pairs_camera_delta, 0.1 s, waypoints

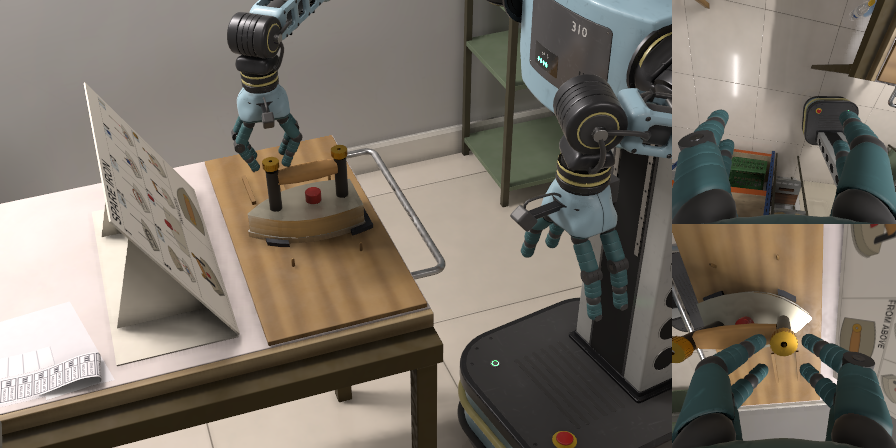R -113 -115 1670, 6 81 59, -98 16 -12, 36, tips 19 -26 131, 19 26 131, -19 26 131, -19 -26 131. L 285 58 1194, 6 80 60, -44 -52 73, 112, tips 19 66 131, 19 -66 131, -19 -66 131, -19 66 131. Base. Camera 1057, -6 -80 -60

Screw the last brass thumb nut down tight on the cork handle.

R: position x=-10 y=+3 z=-4 rotation rx=-1.2 ry=-29.8 rz=-22.2 grip=-24 thumb thumb_x=+0 thumb_y=+12 thumb_z=+0 index index_x=+0 index_y=-12 index_z=+0 middle middle_x=+0 middle_y=-12 middle_z=+0 ring ring_x=+0 ring_y=+12 ring_z=+0 | L: position x=+0 y=+0 z=+0 | base forward=+0 left=+0 turn_left=+0.0
